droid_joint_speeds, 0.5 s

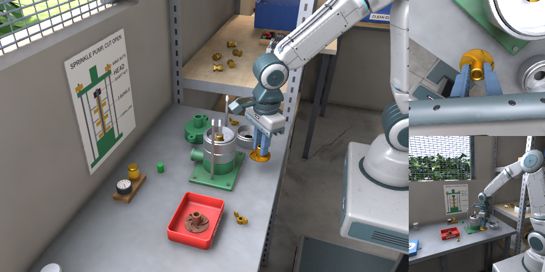R joints -5 10 21 122 -5 48 -19, 416 154 79, 0 0 -100, 74 -68 0, 20. Torso joints 441. Base. Camera 303 912 629, 28 -78 -56, -94 -34 1

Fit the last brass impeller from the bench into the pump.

[0.01, -0.05, -0.01, -0.57, 0.05, 0.62, -0.06, 1.00, 0.000, 0.000, 0.000, 0.000]
